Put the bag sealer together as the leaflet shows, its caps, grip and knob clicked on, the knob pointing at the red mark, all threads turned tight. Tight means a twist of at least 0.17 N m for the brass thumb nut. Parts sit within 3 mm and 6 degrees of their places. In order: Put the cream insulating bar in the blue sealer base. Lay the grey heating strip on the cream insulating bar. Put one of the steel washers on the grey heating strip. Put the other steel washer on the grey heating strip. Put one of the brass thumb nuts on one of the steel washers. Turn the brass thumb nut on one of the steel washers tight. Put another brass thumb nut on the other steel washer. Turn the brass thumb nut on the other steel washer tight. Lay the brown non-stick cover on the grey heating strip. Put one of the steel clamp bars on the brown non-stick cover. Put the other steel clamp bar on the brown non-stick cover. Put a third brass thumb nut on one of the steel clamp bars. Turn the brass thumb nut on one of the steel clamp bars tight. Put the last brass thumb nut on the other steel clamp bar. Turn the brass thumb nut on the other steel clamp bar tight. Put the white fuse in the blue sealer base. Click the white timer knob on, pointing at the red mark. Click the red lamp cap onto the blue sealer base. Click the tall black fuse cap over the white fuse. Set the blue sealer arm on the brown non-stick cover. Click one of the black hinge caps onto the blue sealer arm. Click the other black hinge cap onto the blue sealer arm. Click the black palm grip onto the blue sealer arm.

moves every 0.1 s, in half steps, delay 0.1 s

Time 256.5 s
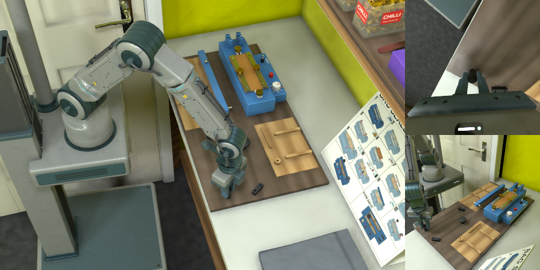C550 R523841482499600501559500581020e467716500

R520462588500482500500
R525464603500480500500
R527466607500478500500
R524468606500478500500
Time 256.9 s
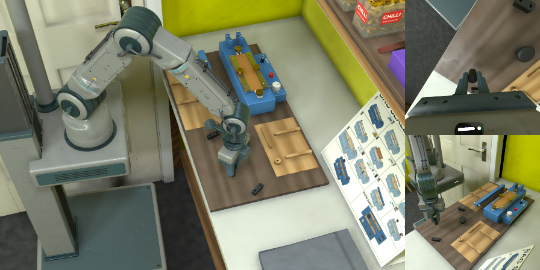C550 R527832499500600500549500587020e464712509

R526468605502478499500
R526468605502478499500e502496531
R526470605500478500500e506500530
R526472605500478500500
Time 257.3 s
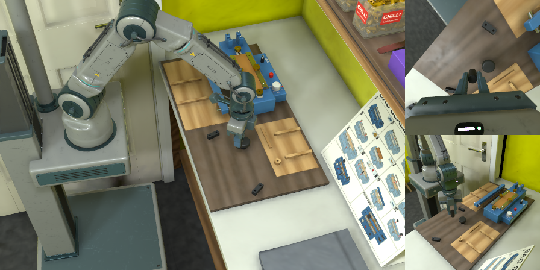C550 R532826521500600500534500594020e464710517

R527472607500478500500
R525472608500478500500
R525474608500478500500
R527476607500478500500
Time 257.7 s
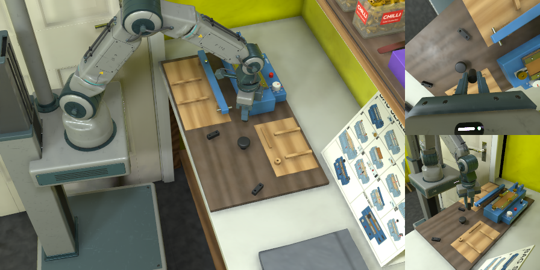C550 R537820543499600500519500598020e466710525

R527478607501478502500
R527482607503478501500
R527486609502478499500
R525494610499478498500
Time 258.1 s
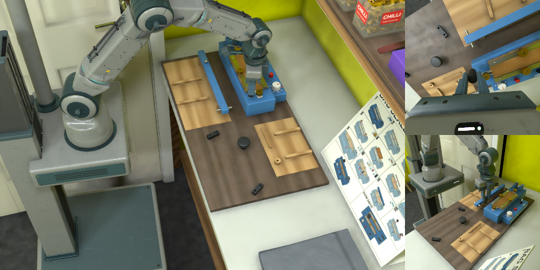C550 R542815566499600500503500600020e472714533

R526500611499478498500
R526504611500478500500
R527504609500478500500
R527510609502476499500
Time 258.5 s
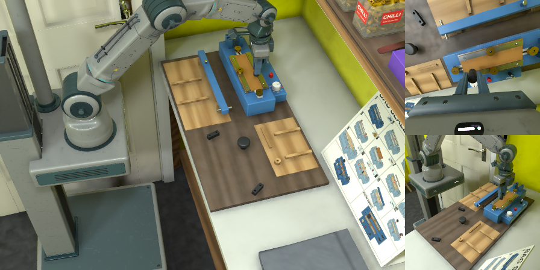C550 R547814589499600499487500599020e479722544

R527516607502478499500
R525524601500478500500
R522528594499480498500
R516528568501486497500
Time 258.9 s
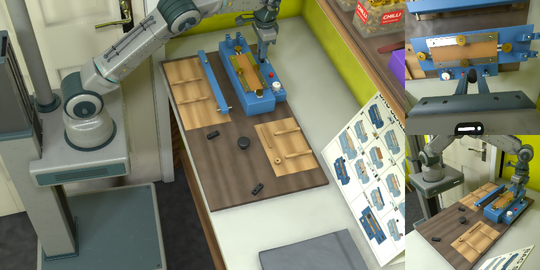C550 R552818611498600500471500596020e487735557

R511524539502492499500
R504514513
R501506504
hold
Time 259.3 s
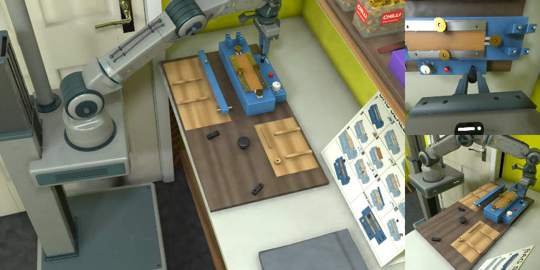C550 R554823621499600500464500593020e490744565

hold
R500504500
R500510500
R500514500e506506492
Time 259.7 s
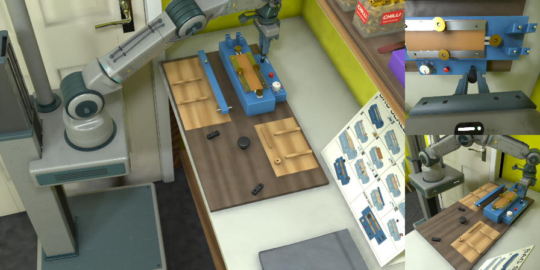C550 R554823621499600500464500593020e490744565

R499514498
R499512498
R500512500500502500500
R500510500500512500500
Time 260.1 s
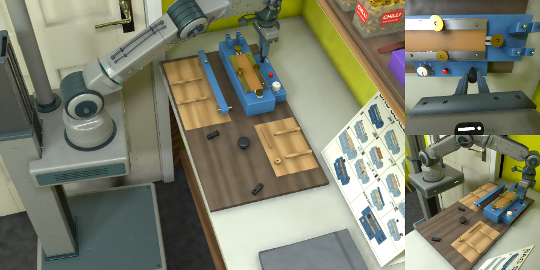C550 R554826621499600500464500593020e491745564

R500506500500522500500
R500504500500528500500
R500504500500528500500
R500504500500528500500
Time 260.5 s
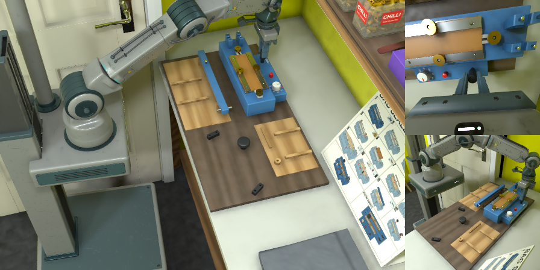C550 R554827621499600500477500597020e491745565

R500502500500526500500
R500502500500518500500
hold
hold
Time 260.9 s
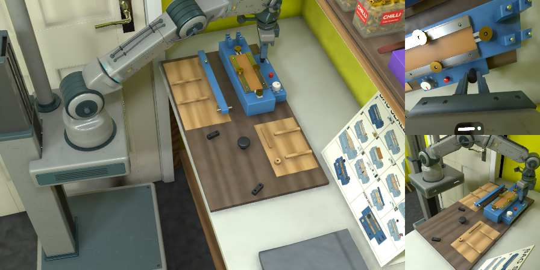C550 R554828621499600500494500600020e490745566

hold
R500506500
R500512500
R500516500
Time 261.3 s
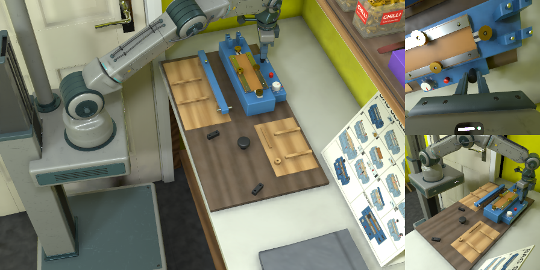C550 R554829621499600500495500600020e491745566

R499514498
R499516498
R500516500
R500518500
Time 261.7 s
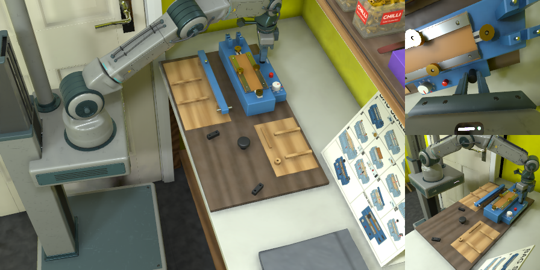C550 R554831621499600500495500600020e491746566

R500522500500500500500
R500522500
hold
hold
R500510500
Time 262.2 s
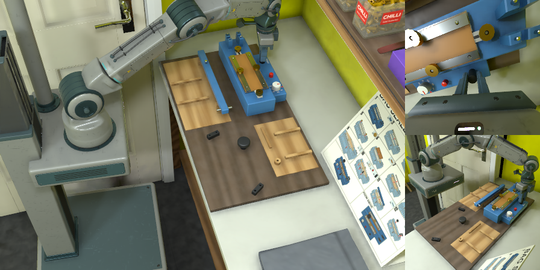C550 R554832621500600500495500600020e491746566

R500500500
R500496500
R500492500
hold
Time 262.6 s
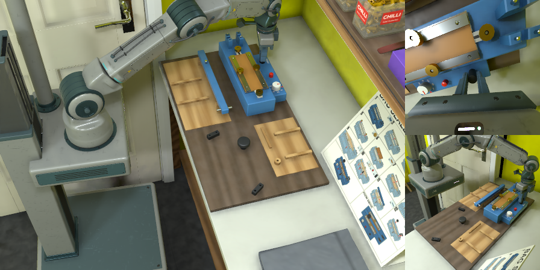C550 R554832621499600500495500600020e491746566

hold
R500492500500500500510
R500492500500500500509
hold
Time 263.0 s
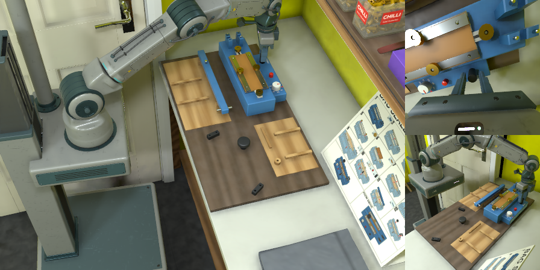C550 R554831621499600500495500600030e491746566

hold
hold
R499500498
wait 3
R500484500500500500507
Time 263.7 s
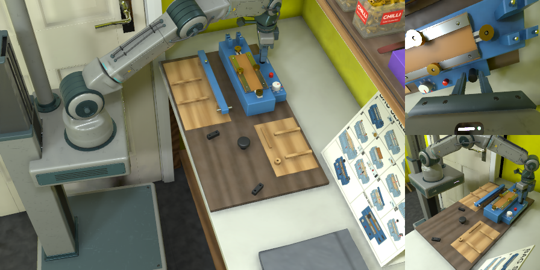C550 R554831621499600500495500600029e491746566

R497466497500502500500
R475454487500520500500
R448458475500542500500
R426462465500562500500
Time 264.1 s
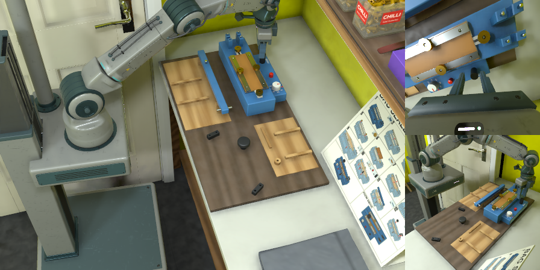C550 R551824619499600500504500600036e489741565

R414472457500574500500
R407484455500578500500
R407496455500578500500
R408514456501578502500
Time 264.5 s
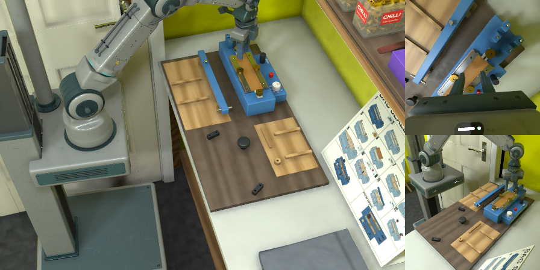C550 R533819610500600500554500584036e475723560

R410530456501578502500
R415542458499574503500
R423548464498564501500e468480498
R447544473500546500500e484490501
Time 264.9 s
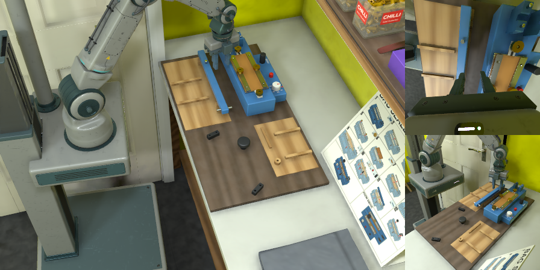C550 R515826601499600500590500544036e462712558

R469532483500526500500e495498504
R487516494501512502500e499502504
Re501502502
hold
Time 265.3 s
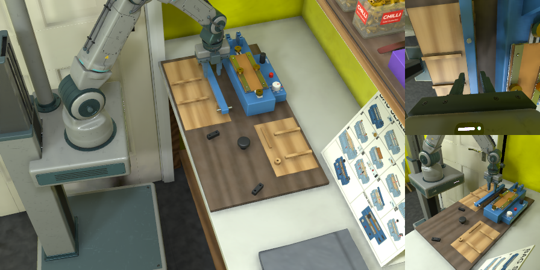C550 R509832598499600500596501528036e460711558

hold
R501510502
R501520502
R500526500497498499500
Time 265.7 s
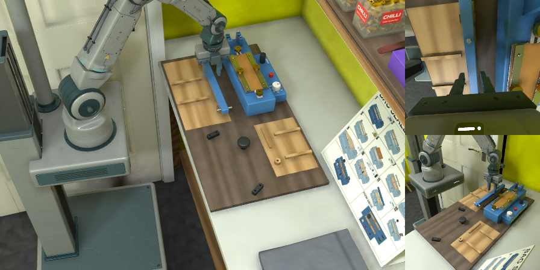C550 R509833599499600500596501528036e461712559

R500526500
R500520500500500500500
R502512499
R499506498
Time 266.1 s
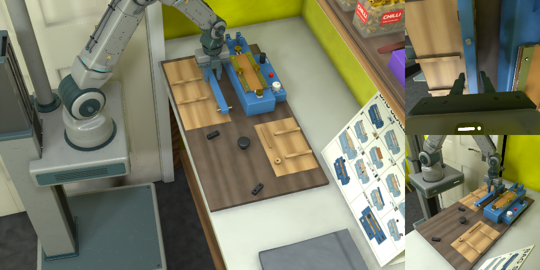C550 R509838599499600499596501528036e463714561

R500502500
hold
hold
R500500500500500500464
hold
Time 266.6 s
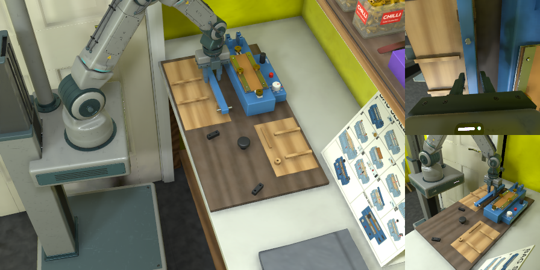C550 R509838599499600500596501528036e463714561

hold
hold
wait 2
R500478500500498500500
R502454499500492500500
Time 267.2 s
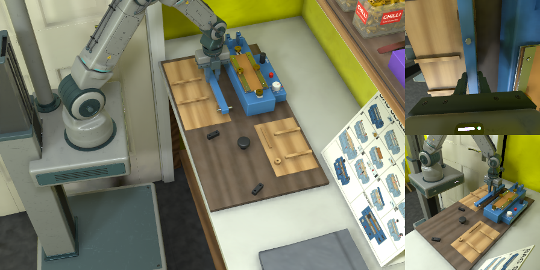C550 R509838599499600500596501528023e463714561

R511430501500468500500
R520420502500444500500
R526426502500428500500
R526438502500424500500
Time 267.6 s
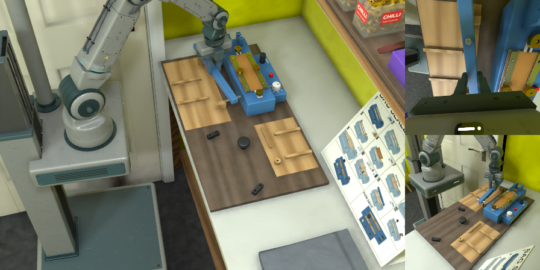C550 R511826599499600499587501549023e459710556

R527452504499422498500
R527462504499422498500
R526476502500422500500
R528486501500424500500e527512481
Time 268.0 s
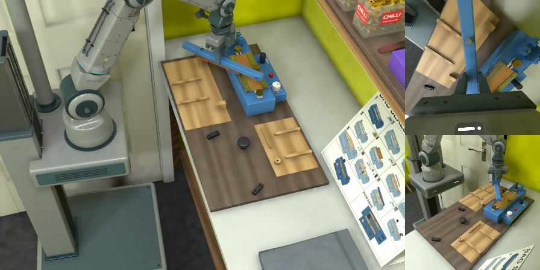C550 R517815600500600499547500588023e460709551

R527492504500424500500
R527494504500424500500
R526494502500424500500
R526496502499424498500
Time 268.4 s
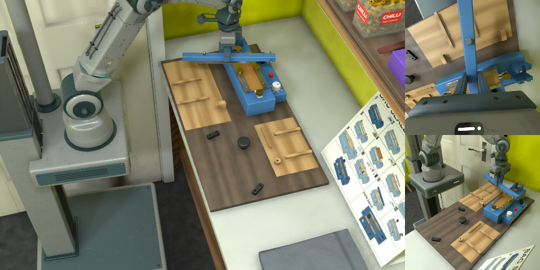C550 R522813600500600500493500600023e466712548

R526496502499422498500
R527496504500422500500
R527498504498424501500
R526500502498424501500
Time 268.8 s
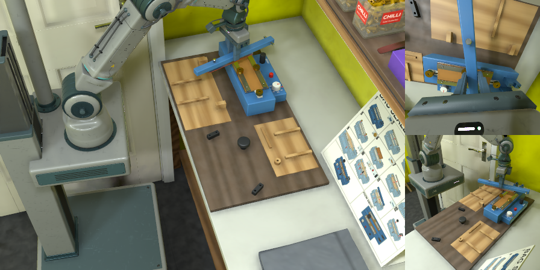C550 R528813601500600500441500580023e471715545

R525500505500422500500
R526500502500422500500e533526479
R526500502500422500500
R526502502500424500500
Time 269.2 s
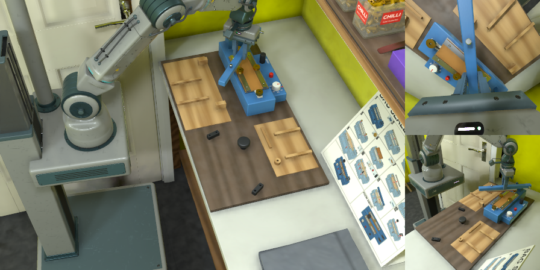C550 R533813602500600500407500536023e478720542

R525506505500426500500
R522510503500434500500
R515518501500454500500
R508522499500474500500
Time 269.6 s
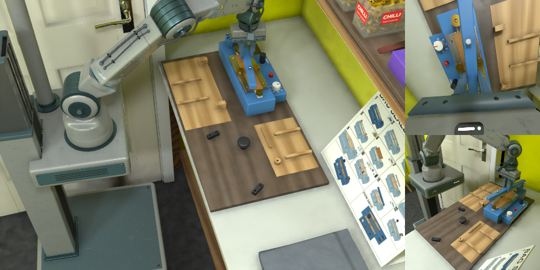C550 R539815603500600500401500483023e484726540

R503516501
hold
hold
hold
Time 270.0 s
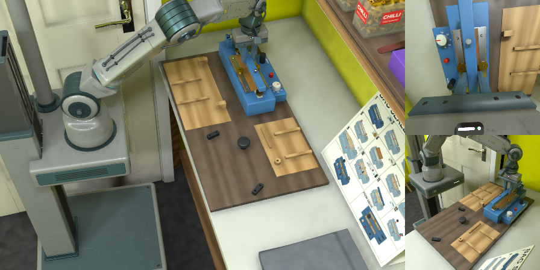C550 R540818603500600500404500472023e486728540

R499498498500498500500
hold
R497502499
R498506501
R500508500
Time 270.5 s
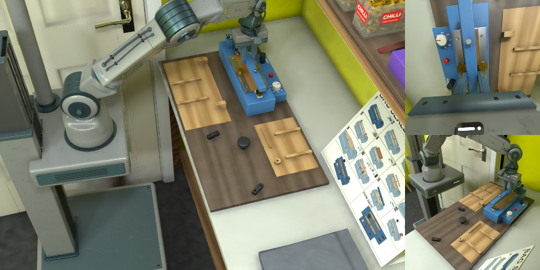C550 R540818602500600500404500471023e486728539

R500506500
R500504500
R500502500
R500502500
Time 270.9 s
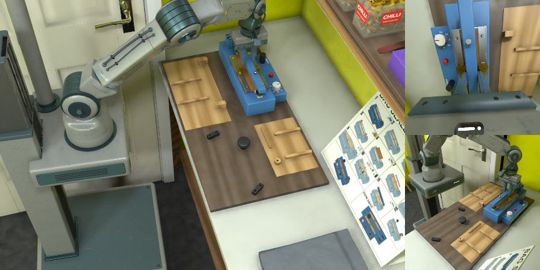C550 R540820602500600500404500471023e487729540

R500502500
R498504501
R498506501
R499506498
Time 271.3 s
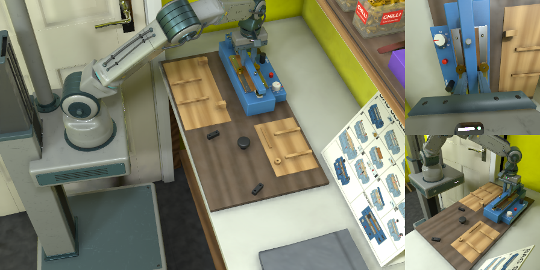C550 R540821603500600500404500471023e487729540

R499504498
hold
hold
hold
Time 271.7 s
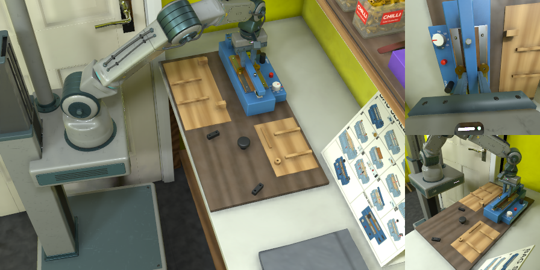C550 R540823603499600500404499471023e487730540

R500500500500500500510
R500500500500500500508
hold
hold
hold
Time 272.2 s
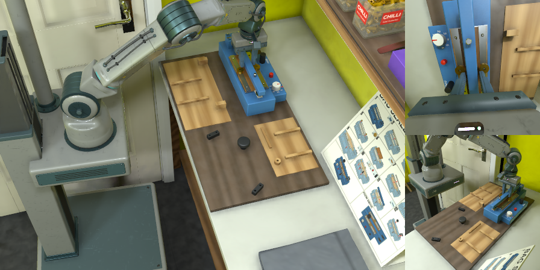C550 R540823603499600500404499471031e487730540

hold
R500484500
R498468494500502500500
R487460473500516500500
R474466447500532500500
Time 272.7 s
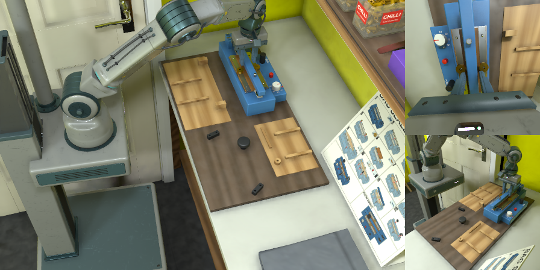C550 R540820602499600500404500472031e486728539

R465474425500544500500
R458488411500552500500
R456506405500556500500
R455522407500556500500
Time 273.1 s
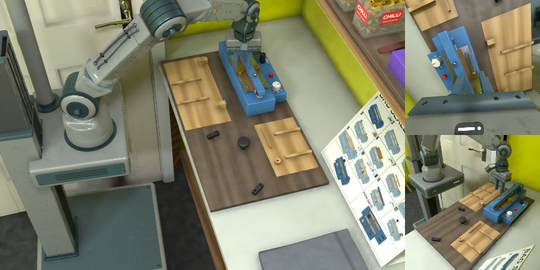C550 R533814588500600500400500500031e476718532

R456532411501554502500e460470469
R459538412501552502500e468478473
R461544412498552501500e472482478
R460548416498552501500
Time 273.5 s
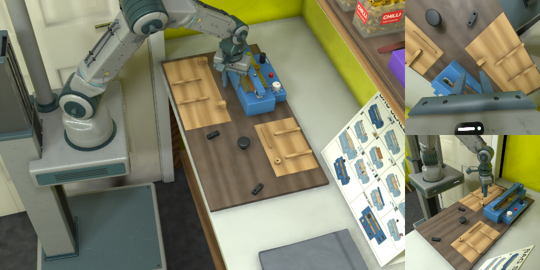C550 R524820569500600501408500539031e467710525

R458548417500550500500
R461550418500548500500
R464548421500546500500
R467546431501542502500
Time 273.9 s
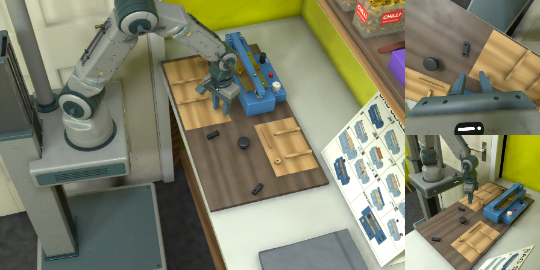C550 R516831552500600500428500570031e462708522

R475538449501530502500
R486528471500518500500
R494514489
hold
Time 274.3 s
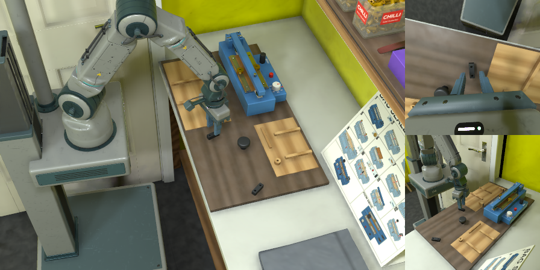C550 R511838541499600501445499584031e463709520

hold
hold
hold
hold
R500500500500500500494
